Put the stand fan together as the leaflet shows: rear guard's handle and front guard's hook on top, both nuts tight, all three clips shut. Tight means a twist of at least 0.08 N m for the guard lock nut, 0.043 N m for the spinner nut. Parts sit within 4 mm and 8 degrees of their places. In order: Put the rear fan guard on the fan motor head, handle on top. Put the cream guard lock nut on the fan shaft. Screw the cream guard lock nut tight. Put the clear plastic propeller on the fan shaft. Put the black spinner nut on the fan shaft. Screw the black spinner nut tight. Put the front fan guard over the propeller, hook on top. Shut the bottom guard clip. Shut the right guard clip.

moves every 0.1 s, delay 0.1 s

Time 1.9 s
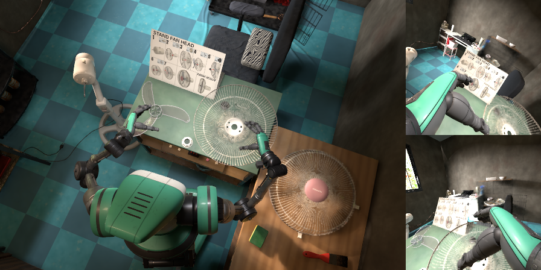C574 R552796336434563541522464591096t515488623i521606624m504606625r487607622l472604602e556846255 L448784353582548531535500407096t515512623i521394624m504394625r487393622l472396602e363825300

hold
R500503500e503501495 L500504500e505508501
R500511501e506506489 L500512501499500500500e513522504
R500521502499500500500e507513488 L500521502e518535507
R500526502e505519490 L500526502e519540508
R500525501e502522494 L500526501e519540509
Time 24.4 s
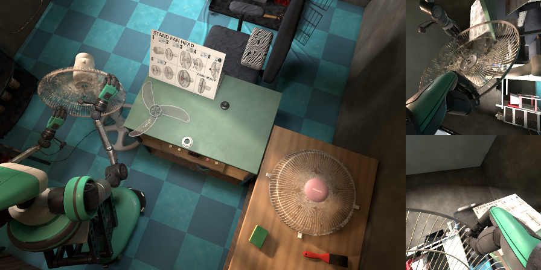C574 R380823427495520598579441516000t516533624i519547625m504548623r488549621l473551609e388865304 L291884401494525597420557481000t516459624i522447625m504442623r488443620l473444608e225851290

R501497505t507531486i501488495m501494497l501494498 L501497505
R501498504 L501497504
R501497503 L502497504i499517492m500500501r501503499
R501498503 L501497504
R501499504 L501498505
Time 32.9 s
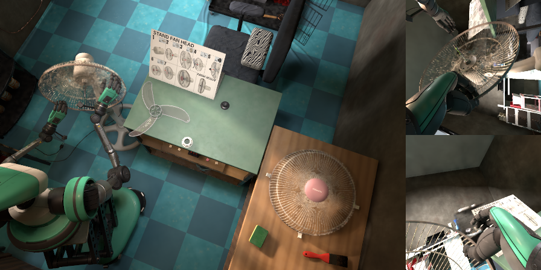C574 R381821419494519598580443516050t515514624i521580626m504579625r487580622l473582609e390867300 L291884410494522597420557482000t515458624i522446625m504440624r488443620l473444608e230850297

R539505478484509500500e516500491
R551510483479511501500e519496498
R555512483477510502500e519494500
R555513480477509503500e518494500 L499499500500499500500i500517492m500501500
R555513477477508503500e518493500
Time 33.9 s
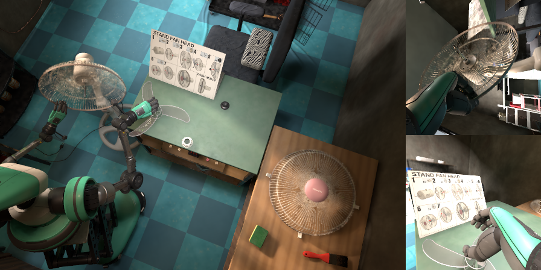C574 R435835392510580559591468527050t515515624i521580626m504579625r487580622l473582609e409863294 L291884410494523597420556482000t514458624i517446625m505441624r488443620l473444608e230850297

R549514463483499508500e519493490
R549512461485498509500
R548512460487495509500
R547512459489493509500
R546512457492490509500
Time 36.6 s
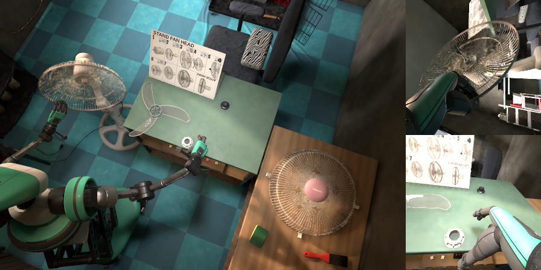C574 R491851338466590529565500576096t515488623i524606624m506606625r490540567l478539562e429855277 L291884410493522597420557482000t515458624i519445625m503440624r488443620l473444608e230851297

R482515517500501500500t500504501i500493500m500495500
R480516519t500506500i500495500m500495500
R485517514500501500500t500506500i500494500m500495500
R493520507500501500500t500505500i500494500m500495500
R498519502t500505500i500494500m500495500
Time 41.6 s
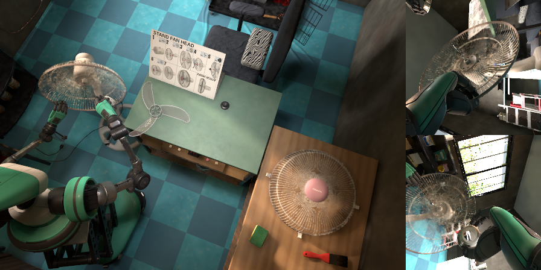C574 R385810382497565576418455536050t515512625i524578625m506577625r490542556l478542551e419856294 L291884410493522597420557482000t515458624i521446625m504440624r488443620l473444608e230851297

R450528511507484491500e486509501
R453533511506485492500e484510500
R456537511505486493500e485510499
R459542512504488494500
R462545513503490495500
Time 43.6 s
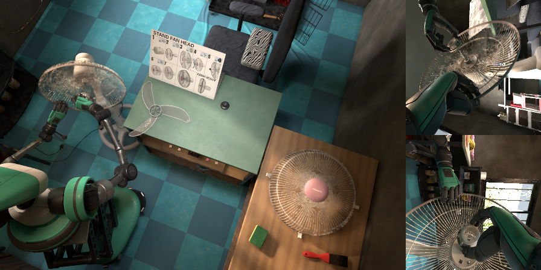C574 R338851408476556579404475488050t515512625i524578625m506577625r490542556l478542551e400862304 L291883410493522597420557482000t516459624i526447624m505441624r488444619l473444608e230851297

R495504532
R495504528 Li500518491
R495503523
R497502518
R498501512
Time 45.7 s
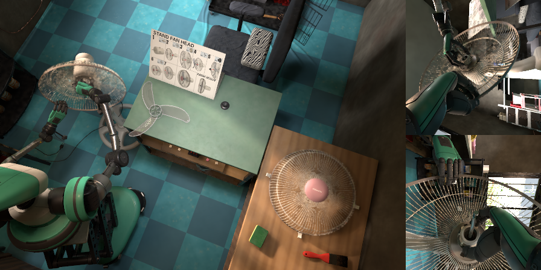C574 R335855429477557579404476489050t515512624i524578625m506577625r490542556l478542551e390852319 L291884410493522597420557482000t515459624i523447625m505440624r488444619l473444608e230851297

R500500502499500504500
R500501503499501507500 Li500518491
R501500504499501509500
R501501503498501509500
R501501503499501505500
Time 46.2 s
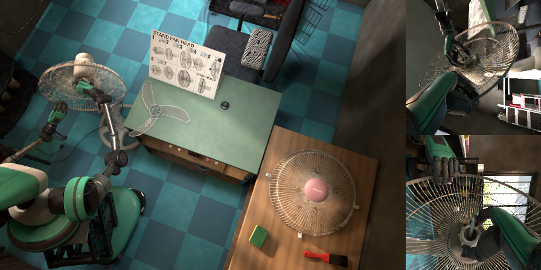C574 R334855430472555578406467490050t513512624i524577625m506577625r490542556l478542551e389853319 L291884410493522597420557482000t515458624i521446625m505441624r488443619l473444608e230851297

hold
R501501502500501500500
hold
Rt499502500i500506500m500505500r500501500
Rt497490501i500509501m501512502
Rt496484499i500509500m501512501
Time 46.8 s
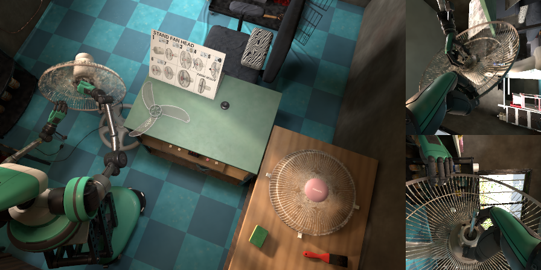C574 R335855430470555578408463490054t513512625i524580625m506580625r490543556l478542551e388853318 L291884410493522597420557482000t515458624i522446625m505441624r488444619l473444608e230851297

Rt496482498i499507500m501512500
Rt497483497i498503501m499512500
Rt498488498i498500501m498512500
Rt499489497i498501501m498512499
Ri499503500m499512498
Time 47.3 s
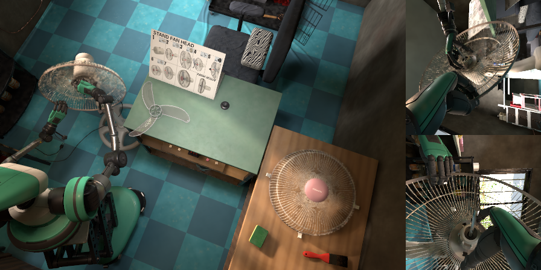C574 R335855431470555578408463491093t508487622i522588626m506601626r490543556l478542551e388853319 L291884410493522597420557482000t515458624i522446625m505441624r488444619l473444608e230851297

Ri499504500m499512497
Rt500499500i499504500m499512497
Rm499512496
Ri500503500m500512495
Ri500504500m500512495
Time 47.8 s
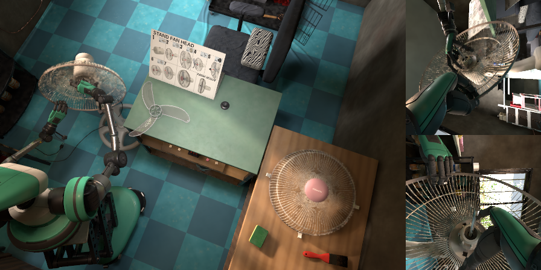C574 R335855431470555578408463491096t508482620i521594627m504620621r490543556l478542551e388853319 L291884410493522597420557482000t515458624i522446625m505441624r488444619l473444608e230851297

Rm500512494
Ri500505499m500511494
R499499500i500504499m500510494
Rm500507496
Rm500505497
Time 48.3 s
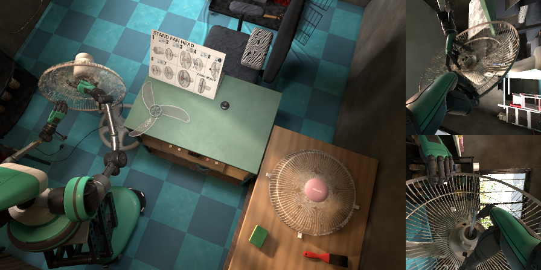C574 R334855431470555578408463491096t508482620i521601626m504639612r490543556l478542551e388853319 L291884410493522597420557482000t515458624i522446625m505441624r488444619l473444608e230851297

Rm500504498
Rm500504498
Rm500503498
R502504498m500504498
R507512496m500503498
R510514498m500503498
R511508503m500504497
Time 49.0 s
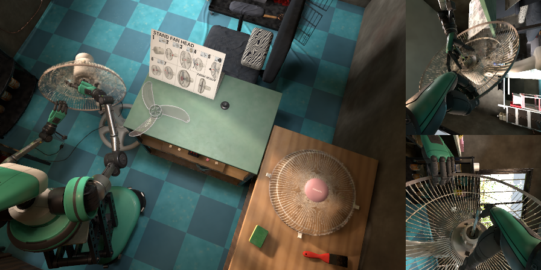C574 R336857430470555578408463491096t508482620i521602625m504647607r490543556l478542551e389854318 L291884410493522597420557482000t515458624i522446625m505441624r488444619l473444608e230851297

R510497506
R508485506i500501500m500504497
R511480506i499501500 Li498519490
R516482506
R520489505i498501499m500502497
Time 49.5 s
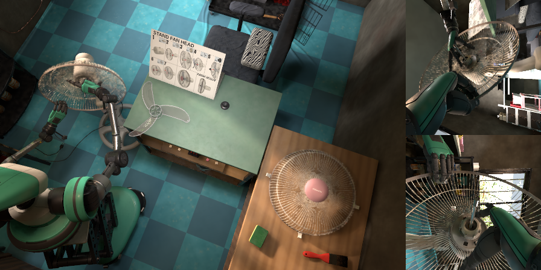C574 R341854432470555578408463491096t508482620i521605625m504654602r490543556l478542551e390852319 L291884410493522597420557482000t515458624i521446625m505441624r488444619l473444608e230851297

R521494504i499498500 Li500518491
R521502503i500497501m500503496
R521510502i501495502m500504495
R517517501i503495502 Lt508472486i502517492
R510522499i505495502m500502498
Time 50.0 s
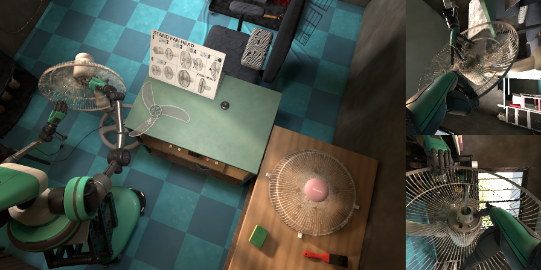C574 R352853434470555578408462491096t508482620i519605624m504655600r490543556l478542551e394849321 L291884410494522597420557482000t514458624i518446624m505441624r488444619l473444608e230851297

R501527497i506494502
R492526496i506498501m500499501
R494518495i504506499m500498503
R503512493i501511497m500497503
R511496493i496508497
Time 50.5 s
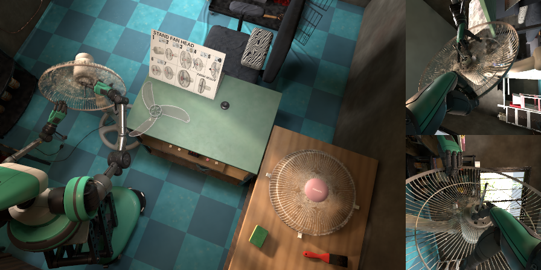C574 R353864433470555578408462491096t508482620i525597627m504656598r490543556l478542551e393853318 L291884410494522597420557482000t514458624i517446624m505441624r488444619l473444608e230851297

R513474492i496505498m500499501
R502459493i497500500m500500501
R485459496i500502499
R468471497i500501500m500499501
R458489494m500502498
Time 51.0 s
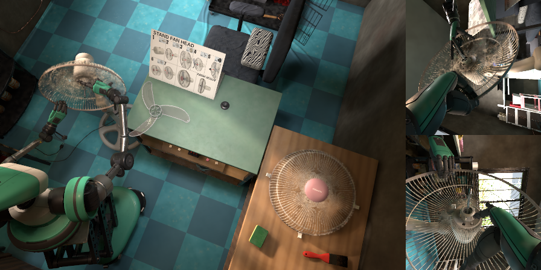C574 R354852430470555578408463491096t508482620i521602625m504654602r490543556l478542551e397852317 L291884410494522597419556482000t514459624i517446624m505441624r488444619l473444608e230850297

R459510495m500504495
R469530502i500499500m500504495
R483532507i500499500m500503497
R498517509
R507498508
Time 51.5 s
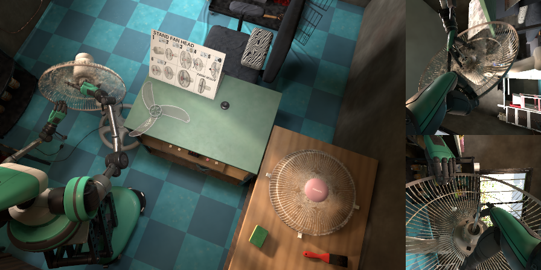C574 R337858430470555578408463491096t508482620i521602625m504656599r490543556l478542551e389854317 L291884410494522597420556482000t514459624i517446624m505441624r488444619l473444608e230851297

R508485505 Lt507472486i503518492
R511480505i499495502
R516482505i498495502
R520488505i498495502 Lm500504498
R523495505i498494502
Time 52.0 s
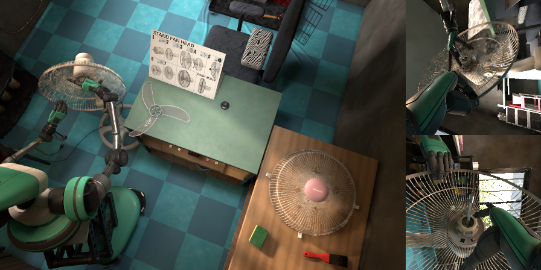C574 R342853433470555578408463491096t508482620i521603625m504656600r490543556l478542551e391851320 L291884410494522597420556482000t514459624i516446624m505441624r488444619l473444608e230850297

R522503503i500497501
R521510502i502500500
R516517500i504505499
R510522499i507505499
R502525497i507505499
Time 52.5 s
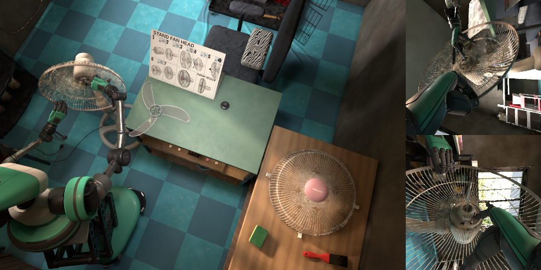C574 R354854435470554578408462491096t508482620i518600626m504656600r490543556l478542551e394849321 L291884410494522597419556482000t514459624i517446624m505442623r488444619l473444608e230850297

R493528496t502498500i507505499 Lt506472486
R493522495t504498499i506505498
R501513493t506499500i502505498
R508497492t505500500i498505498m503502496
R512474492t499502501i496506498
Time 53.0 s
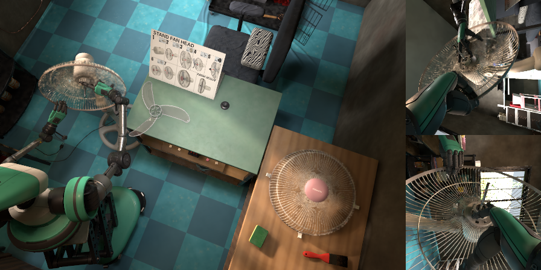C574 R354865433470555578408462491096t512481620i525599626m503656599r490543556l478542551e393853318 L291884410494522597420557482000t514459624i517446624m505442623r488444619l473444608e230851297

R502459493t496503501i497506498m500502497 Li503519491
R484459496t495502501i499504499
R467471496t497500499m499501498
R458489494t498499500i499500500 Lt504472486i501517492
R465500493i500499500
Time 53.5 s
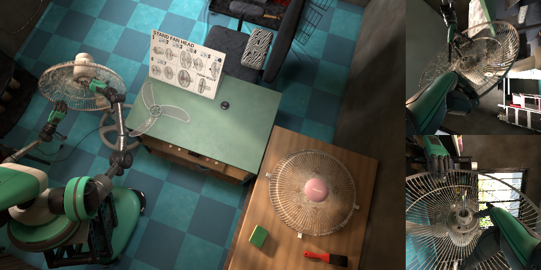C574 R350849430470555578408463491096t509483620i521603625m504656599r490543556l478542551e396851318 L291884410493522597420557482000t515459624i519446624m505442623r488444619l473444608e230850297

R482501496i500499500
Lt506472486i503519491m500502499r500501500
Ri500504499
hold
R494510502 Lt504472486i500516492
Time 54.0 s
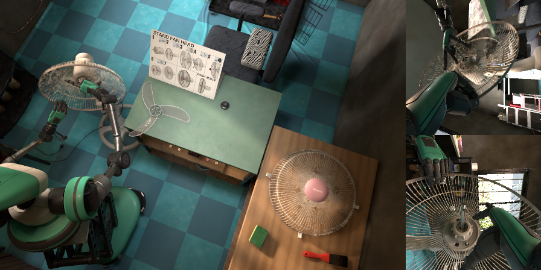C574 R341849429470555578408463491096t508482620i521599626m504655601r490543556l478542551e392853318 L291884410493522597420557482000t515459624i520447624m505442623r488444619l473444608e230850297

R484527506i500501500
R485530508 Li497513494r500502499
R497516509 Lt502472486i494509497
R507498508 Li495510496
R509485506 Li497515494
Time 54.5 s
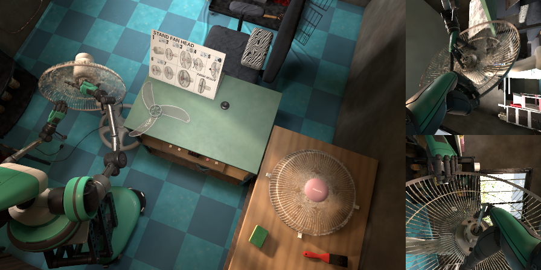C574 R337859432470555578408463491096t508482620i521603625m504655601r490543556l478542551e388853318 L291884410493522597420557482000t516458624i523446625m504442622r488443620l473444608e230851296

R511481505i499498500 Li497516493
R515482505i499496501
R519488504i499496501 Li499517492
R522495504i500500501
R522503504i500501500 Li497515493
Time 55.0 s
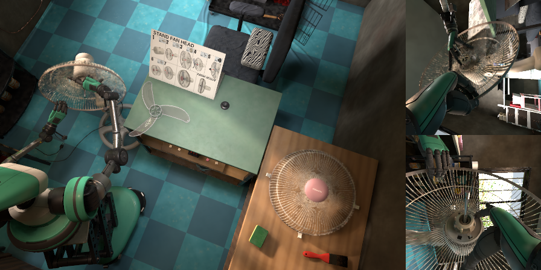C574 R344851435470555578408463491096t508482620i521601625m504655601r490543556l478542551e391849321 L291884410493522597420557482000t514458624i523446625m505442622r488443619l473444608e230851297

R521510502i501501500 Lt502471486i492510496r500501500
R517517501i502500500 Li493512495m500501500
R511523499i504501500 Lt503472486i496516493m500502500
R502527497t502500500i507503499 Li498518492
R493530496t503499500i507505498
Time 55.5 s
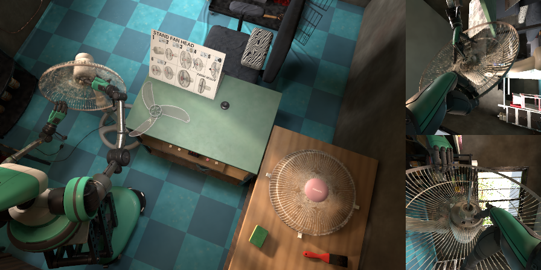C574 R354855435470554579408461491096t508483620i516603625m504655601r490543556l478542551e394849321 L291884410493522597420557482000t515458624i521445625m504442623r487443620l473444608e230851297

R491526495i507505499 Lt505472486i500519491
R499512494i506505499
R507499492i504505499m504504495
R512480492i501505498m507504495 Lt506472486i502520490r500502499
R507466493i497503499m503504495
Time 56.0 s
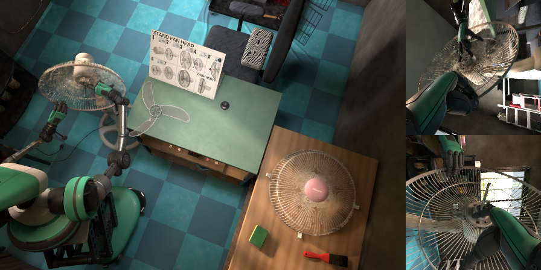C574 R354864433470555578408462491096t511482620i526601626m504656599r490543556l478542551e394853317 L291884410494522597420557482000t513458624i518446625m504442623r487443620l473444608e230851297

R494464497i495505498m499499501
R480469499i497503499m497497504 Li500518491
R470477497i499500500m498499502
R464491498 Li498517492
R463507503i500499500 Li495513494
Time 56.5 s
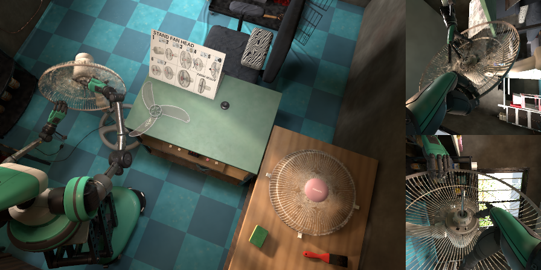C574 R349849431470555578408463491096t511482620i521603625m505655600r490543556l478542551e395851319 L291883410493522597420557482000t516459624i525447625m505443623r487444619l473444608e230850297

R473515507m500499501
R491513507m500498502
R507504506m500498502 Li498517492
R516495505m500498502 Li499518491
R521493505 Li497517492
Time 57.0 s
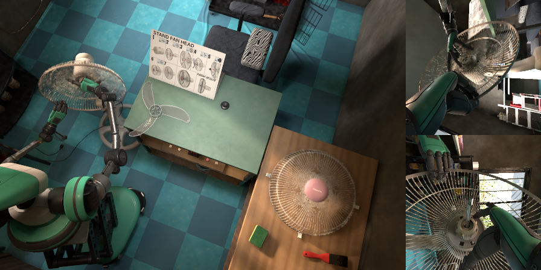C574 R340853434470555578408463491096t511482620i521602625m505655600r490543556l478542551e389851321 L291884410493522597420557482000t515458624i523446625m504442623r487444619l473444608e230851297

R523497505 Li495515493
R523504503i500499500 Li498518492
R520512501i500495501
R515519500i500495502 Li496517492
R509524499i503495502
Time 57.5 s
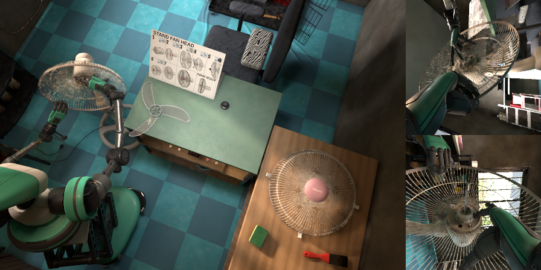C574 R351853436470554578408462491096t511482620i519603624m505653602r490543556l478542551e393848322 L291884410493522597420557482000t515458624i524447625m505442623r487444619l473444608e230850297

R502523499i506495502 Li494515493
R497515499i506500500 Lt502470485i491513494
Rt501500500i506505499
Ri504505499 Lt503472486i496517492
R499500501i503505499 Lt505472486i498519490
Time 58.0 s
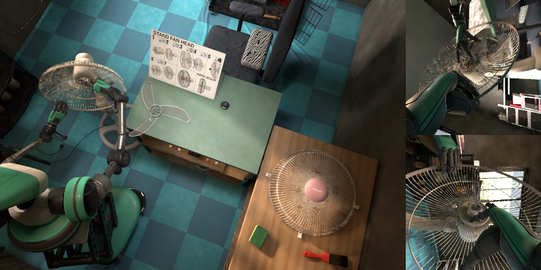C574 R354860435470555578408462491096t510481620i522593628m505653602r490543556l478542551e393850320 L291884410493522597420557482000t515458624i522446625m504442623r487443619l473444608e230851296

Rt501500500i499505498
Ri496505498
R502500499i494505498
R508499497i494505498
R510492493i497505498
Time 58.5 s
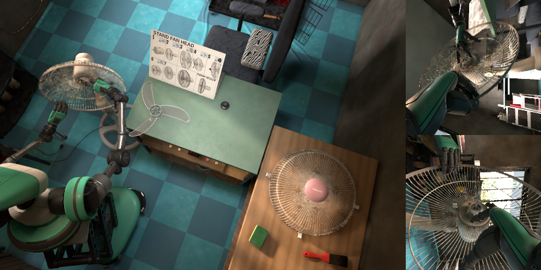C574 R354860435470555578408463491096t511481620i520593628m505653602r490543556l478542551e393850320 L291884410493522597420557482000t514458624i521446625m504442623r487444619l473444608e230851296

R504479490i502505499
R493472490
R483474494i503505499
R476480497i502505498
R471488496i501505498
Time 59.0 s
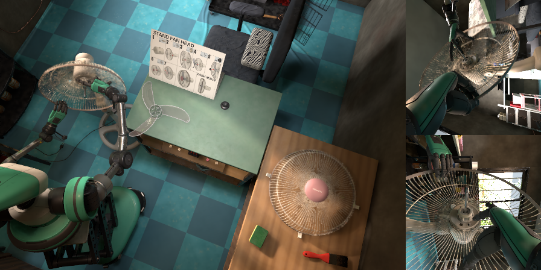C574 R353851431470555578408463491096t512481620i520596627m505653602r490543556l478542551e396851318 L291884410493522597420557482000t514458624i521446625m504442623r487444619l473444608e230851297

R470499498i501505498
R469510503
R479514507
R493512507i500505498
R508504507
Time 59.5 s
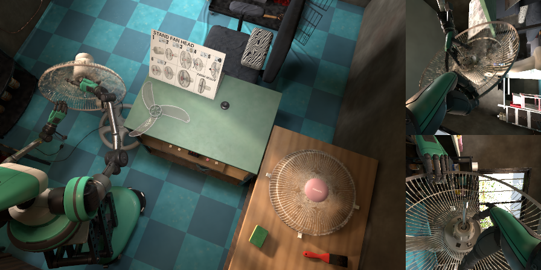C574 R339852432470555578408463491096t512481620i521597627m505653602r490543556l478542551e389851320 L291884410493522597420557482000t514458624i521446625m504442623r487444619l473444608e230851297

R516495506
R521493505i500505498
R523498504i500505498
R523505503
R520512502i501505498
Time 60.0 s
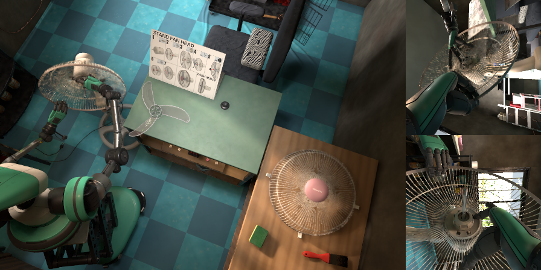C574 R347851435470555578408462491096t512481620i520602625m505653602r490543556l478542551e391849322 L291884410493522597420557482000t514458624i521446625m504442623r487444619l473444608e230851297

R515518500i503505498
R510524498i505505498
R505523498i507505498
R501518498i510502500
Rt501499500i512497502
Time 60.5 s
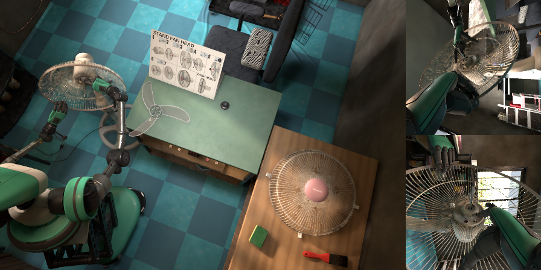C574 R354857435470553579409460492096t512481620i513612620m505653602r490543556l478542551e393850320 L291884410493522597420557482000t515458624i521446625m504442623r487444619l473444608e230850297

Rt501500500i512493504
Ri512489505
R498508498t503508503i511488506m502453523r500497510l501497509
R501504496t503509504i508489506m502457523
R504499493t503509504i509489506m501464514
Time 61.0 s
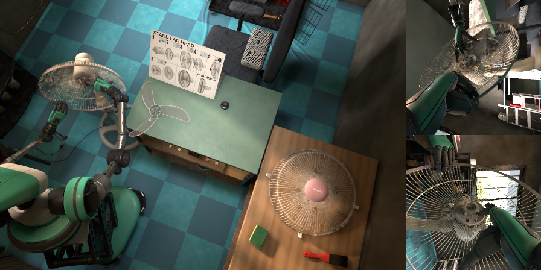C574 R354858435469553579409459492096t513483620i513615619m505642612r490542558l478540553e393850320 L291884410493522597420557482000t515458624i521446625m504442623r487444619l473444608e230851297

R505494489t501503501i510489505m500483504e513502493
R503484483i508494502
R503477474t500498499i507496501m500497500
R504476464i503502500
R506479455i500505499
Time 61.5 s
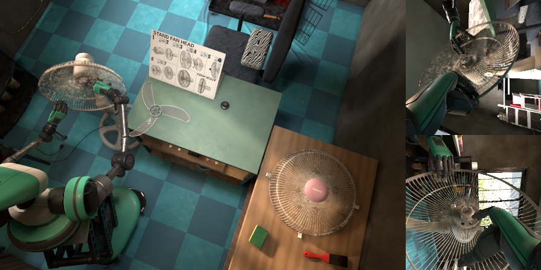C574 R357852428470555578408462491096t515490623i525599626m506605625r490540566l479539560e399853315 L291884410493522597420557482000t515458624i521446625m504442623r487444619l473444608e230850297

R510482452499499500500i498505499
R513482455497499500500
R521482469490501500500
R532482491480502499500
R542482505474504499500
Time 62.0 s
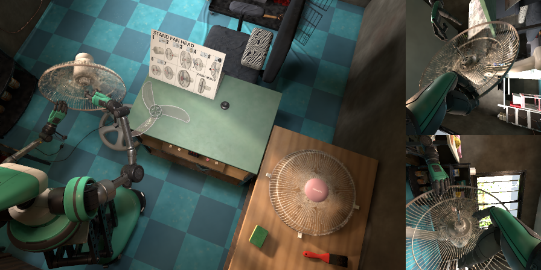C574 R363842406471560575407463495096t516490623i524603625m506605625r490540566l479539560e412857301 L291884410493522597420557482000t515458624i521446625m504442623r487444619l473444608e230850297

R547485508472507499500
R549488506472509500500
R551491504473511501500
R552494501474513501500
R553497499475514502500
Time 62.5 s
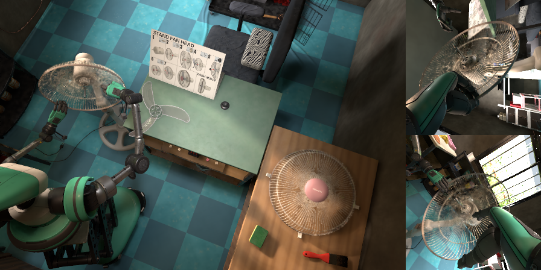C574 R389836408480589541409467526096t516489623i524603625m506605625r490540566l479539560e421839313 L291884410493522597420557482000t515458624i521446625m504442623r487444619l473444608e230850297

R553499496477516503500 Lt506471486i498519491r501501500
R553502494478517504500
R552505492478517505500
R552507490479518507500
R551510488480519508500
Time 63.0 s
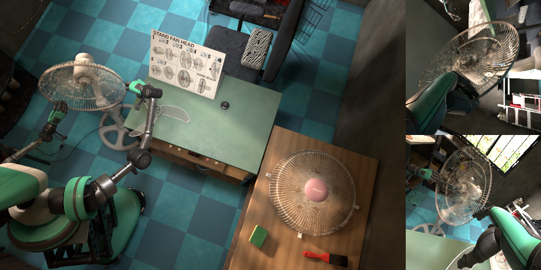C574 R417837404479598505424481562096t516489623i524603625m506605625r490540566l479539560e426826316 L291884410493522597420557482000t515458624i522446625m504442623r488444619l473444608e230850297

R549513486481519509500
R545515485482518510500
R540515486485516510500
R535515487487514508500
R522510491492509505500
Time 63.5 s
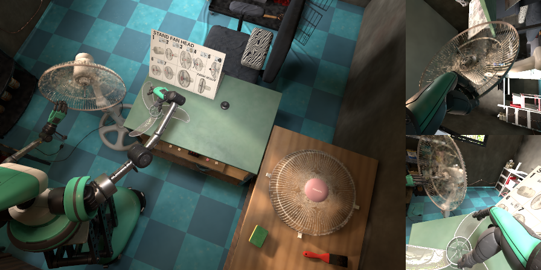C574 R441843396459590483453495588096t516489623i524603625m506605625r490540566l479539560e429815317 L291884410493522597420557482000t515458624i522446625m504442623r488444619l473444608e230850297

hold
hold
hold
hold
hold
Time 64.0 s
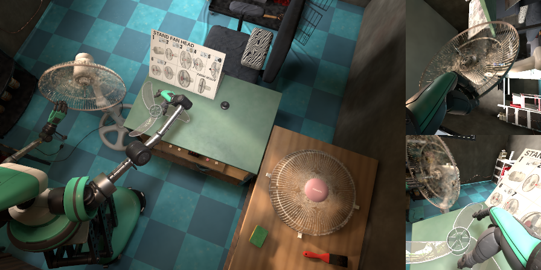C574 R447846393454586480460500592096t516489623i524603625m506605625r490540566l479539560e429810318 L291884410493522597420557482000t515458624i522446625m504442623r488444619l473444608e230850297

R495506498500501500500t499509501i500496500m500495500
R488512494i500496500e513538477
R483517491500501500500t500508501i500498500m500495500e515539471
R480518491500501501500t500506500i500502498m500495500
R483519492t500505500i500504498m500495500
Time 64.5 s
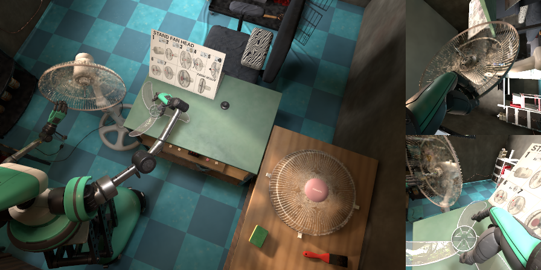C574 R442851391454587481461500592083t515499624i523595627m506599625r490540566l479539560e433822310 L291884410493522597420557482000t515458624i522446625m504442623r488444619l473444608e230850297

R491520496500501501500t500505500i500504498m500495500
R498519499t500506500i500509497m500495500 Lt507471485i498520490
R500517500t500505500m500495500
R499512500t499500500m500495500
Rt500498500m500495500
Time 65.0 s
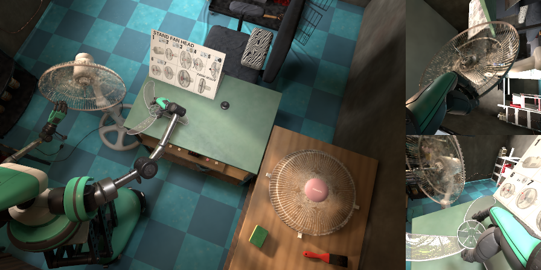C574 R438861390453586481462500593074t515506624i523599626m506591625r490540566l479539560e434830305 L291884410493522597420557482000t515458624i521446625m504442623r488444619l473444608e230850297

R500502499m500495500
Rm500495500
Rt500506500i501502499m500497500
Rt501520499i500495501m500491499r500500498l500501498
Rt502532496i500488502m500485498r500500497l501500497
